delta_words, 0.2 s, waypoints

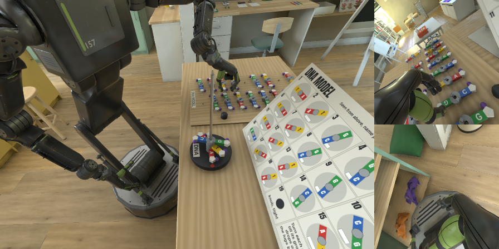R -329 762 421, 54 48 69, 12 77 -63, 96, tips 15 -12 123, 21 106 124, 4 106 125, -13 107 122, -28 104 102. L 142 442 643, 1 100 -9, -100 1 -6, 29, tips 15 -25 125, 24 -69 125, 6 -69 125, -10 -40 66, -21 -39 59. Base. Camera 1307, -6 71 70, 100 8 0

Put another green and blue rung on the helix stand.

R near 1 L down 1 near 2 cw 1 close 1i500499500m500501500r500500500l501500499 B500500500
